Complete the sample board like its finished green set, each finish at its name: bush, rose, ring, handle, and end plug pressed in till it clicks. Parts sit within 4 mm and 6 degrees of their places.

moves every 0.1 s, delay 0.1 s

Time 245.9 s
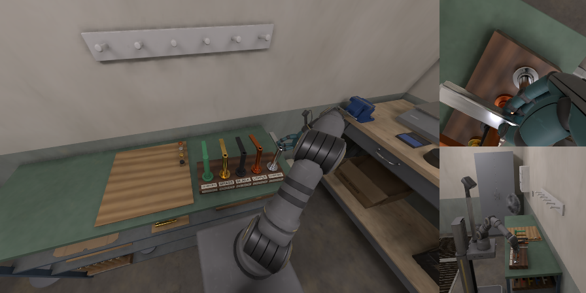C546 R570617373405529509528595488007t512532602i519551607m504553607e557559311

R500500500
hold
hold
hold
R500499500t502508498i499493498m500494498
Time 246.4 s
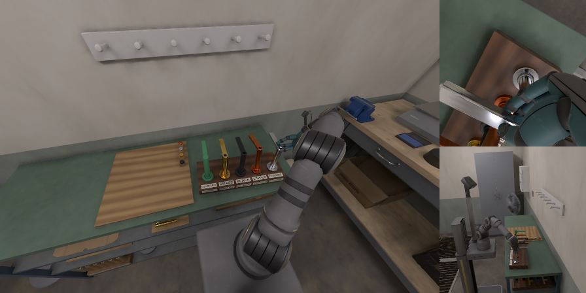C546 R570618373405529509528595488007t512532602i519551607m504553607e558559311

Rt499500500i500499500m500499500
Rt500499500i500501500m500501500
Rt500498500i500501500m500501500
Rt500498500i500501499m500502499
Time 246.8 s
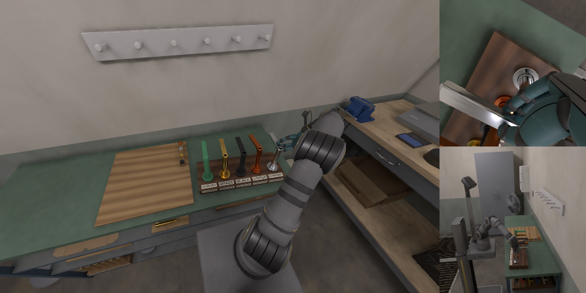C546 R570617373405529509528595488010t511531603i519553607m504554608e558559311

Rt500497500i500502499m500502499
Rt501490501i500510498m500508498
Rt501484502i500515498m500511498
Rt501485501i498512499m500514497
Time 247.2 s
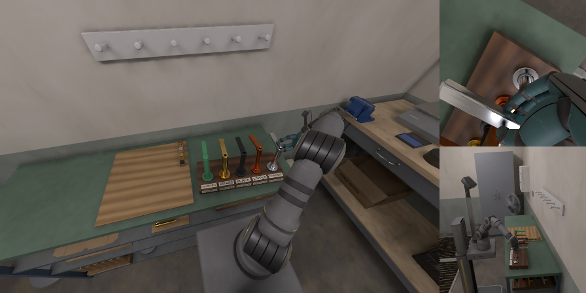C546 R570617373405529509528595488017t511527603i519556606m504557607e558559311

Ri498505500m499512498
Rm499509498
Rt500498500
Rm499502500
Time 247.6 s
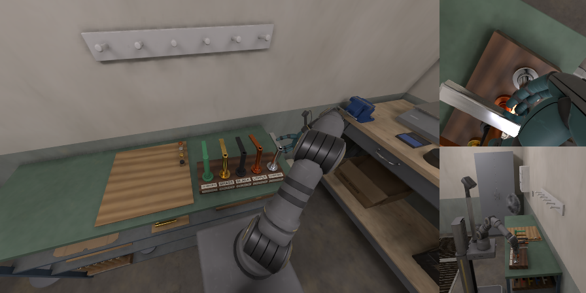C546 R570617373405529509528595488043t512513604i518567605m504571604e558559311

Rm499500501
Rm499498501
Rm500497501
R505500499m500497501
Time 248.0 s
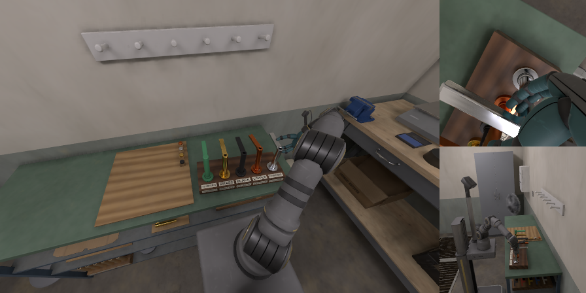C546 R570617373405529509528595488044t512512604i518567605m503572604e558559311

R512500499m500496501
R521498498
R527497499m500497501
R522489502501499497500
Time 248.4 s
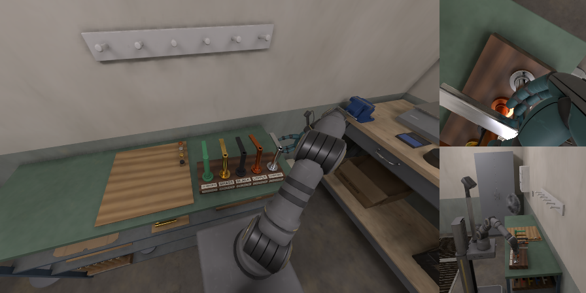C546 R573617372405529509528595488042t512512604i518567605m503568605e559560312

R508478507502496492500
R490465513504494487500
R476454519505492483500
R467452523506491480500
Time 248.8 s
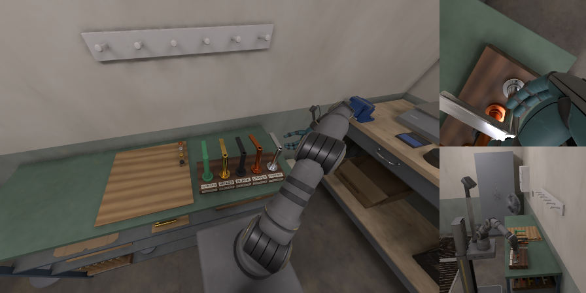C546 R577612374407536506535593491042t512512604i518567605m503566606e560561313

R459457526506490479500
R452468528506490479500
R445479529506490479500
R441489530506490479500
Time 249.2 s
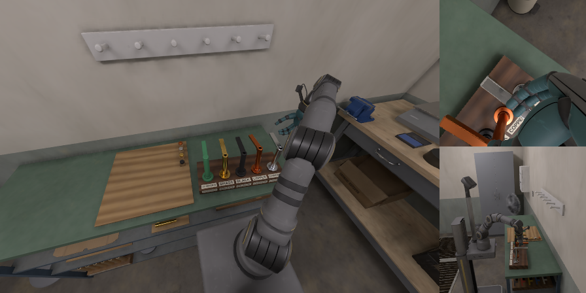C546 R566598382418557499557582501042t512512604i518567605m503566606e550556312

R440495529505490480500
R446498526505492482500
R457498521504494486500
R471499514503496490500
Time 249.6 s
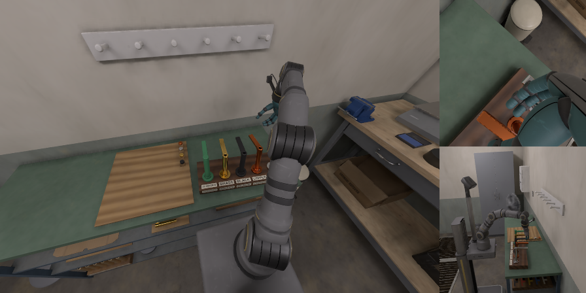C546 R547596391433574494573567513042t512512604i518567605m503566606e539554313

hold
R494500503501499498500
hold
hold
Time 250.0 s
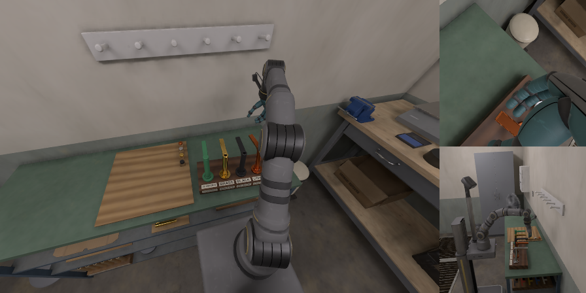C546 R541596395440580494578560517042t512512604i518567605m503566606e535554314

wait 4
R501500501
hold
hold
hold
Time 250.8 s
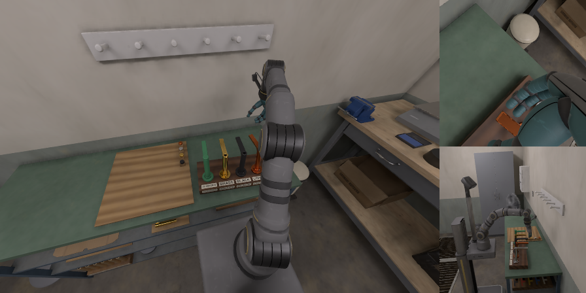C546 R540596395440580494578560517042t512512604i518567605m503566606e535554314

hold
B500507500
B500519500
B500532499
B500544499
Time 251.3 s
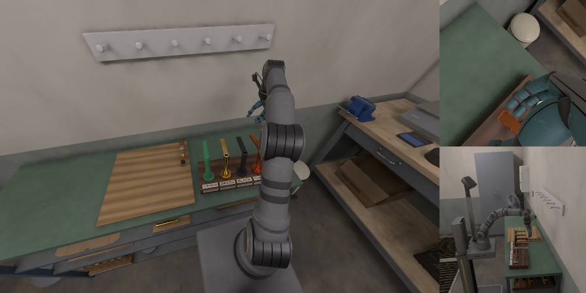C547 R539596395440580494578560517042t512512604i518567605m503566606e533554313

B500553499
B500559499
B500562499
B500562500
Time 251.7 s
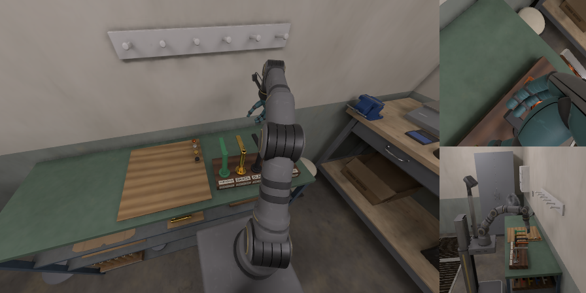C547 R537601389440580495578560517042t512512604i518567605m503566606e531559308

B500559500
B500553499
B500543499
B500532499
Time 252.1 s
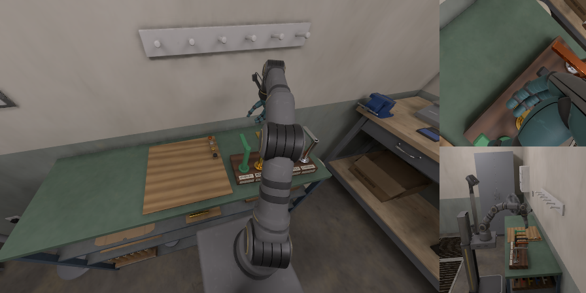C547 R536601389440580494578560518042t512512604i518567605m503566606e532559308

R504500501 B501519500
hold
hold
hold
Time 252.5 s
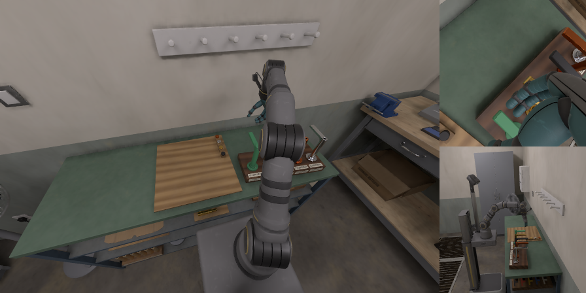C547 R541602389440580494578560518042t512512604i518567605m503566606e537561308

hold
hold
hold
hold
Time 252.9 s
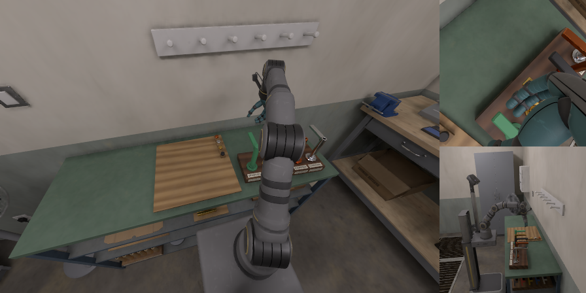C547 R541603389440580494578560518042t512512604i518567605m503566606e536561307

R491501504501499498500
R480502509501498495500
R466504516502496491500
R456506521503495488500
R449511524504493486500
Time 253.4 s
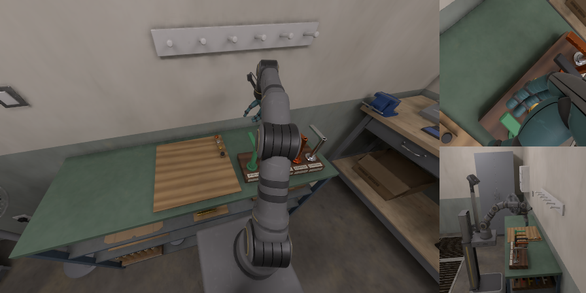C548 R535600393444583493580556520042t512512604i518567605m503566606e534558311

R447518525504493485500
R449527525504492484500
R453534524505492484500
R460542521505492483500
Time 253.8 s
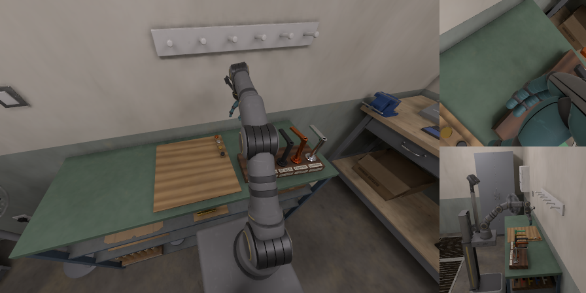C547 R519609399459591493587541529042t512512604i518567605m503566606e525568315

R466548518505492484500
R472552516505492484500
R477555515505493485500
R480558513504493485500
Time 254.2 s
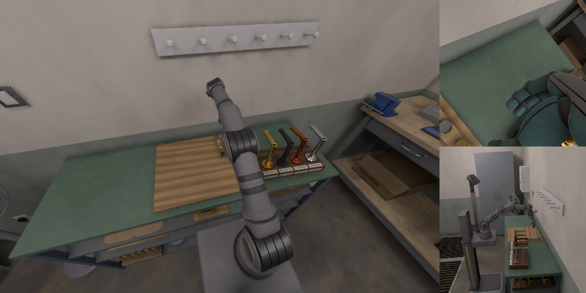C547 R508624406478597495589522539042t512512604i518567605m503566606e515576319

R482558512504493486500
R485555510504494488500
R489550508504495490500
R493541505
